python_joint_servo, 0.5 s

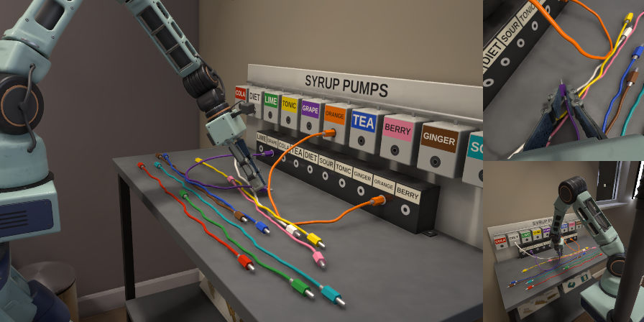R joints -34 33 -29 116 -37 19 90, 561 -29 897, 38 -38 -85, -70 -71 1, 14. Torso joints 335. Base. Camera 47 -869 1221, 47 84 -27, 88 -48 2
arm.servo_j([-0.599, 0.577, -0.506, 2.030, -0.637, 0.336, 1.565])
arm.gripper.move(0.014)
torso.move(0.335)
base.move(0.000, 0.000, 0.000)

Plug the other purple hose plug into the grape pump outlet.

arm.servo_j([-0.465, 0.321, -0.383, 2.038, -0.592, 0.450, 1.217])
arm.gripper.move(0.000)
